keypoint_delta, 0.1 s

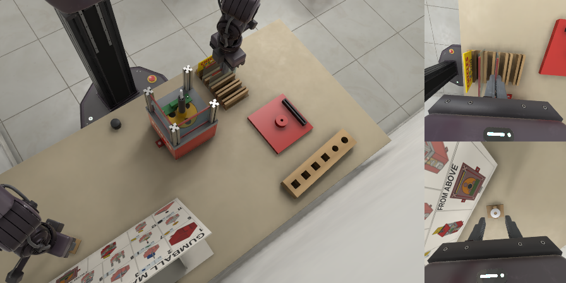R -330 915 55, 0 100 0, -95 0 31, 44. L 99 887 583, 0 100 0, 60 0 -80, 2. Base. Camera 1783, 6 93 35, 100 -7 0

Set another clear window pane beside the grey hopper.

R500500500 L500497500497499503502499496 B500500500
